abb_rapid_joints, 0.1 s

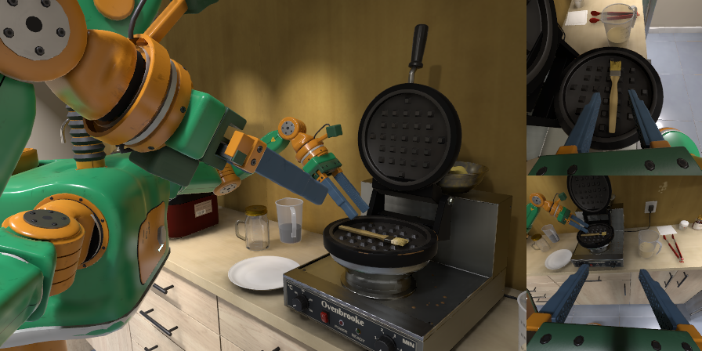R joints 70 84 -7 108 -53 89 6, 320 -204 418, 56 66 -50, 68 -71 -18, 80. L joints 62 57 -29 88 -95 83 -17, 489 230 243, 55 -44 -72, -62 -79 1, 43. Torso joints 854. Camera 316 -559 495, -2 98 -21, 100 1 -5
T_ROB_R: MoveAbsJ [69.8,83.8,-7.2,108.3,-52.5,89.0,6.4], vmax, fine, tool0;
T_ROB_R: g_MoveTo 80.0;
T_ROB_L: MoveAbsJ [62.0,56.5,-29.2,87.8,-94.8,82.7,-17.4], vmax, fine, tool0;
T_ROB_L: g_MoveTo 43.3;
Set_torso [854.2];

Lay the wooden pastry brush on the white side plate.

T_ROB_R: MoveAbsJ [69.8,83.7,-7.3,108.2,-52.7,89.0,6.4], vmax, fine, tool0;
T_ROB_L: MoveAbsJ [59.6,55.6,-30.0,87.4,-96.1,79.8,-18.2], vmax, fine, tool0;
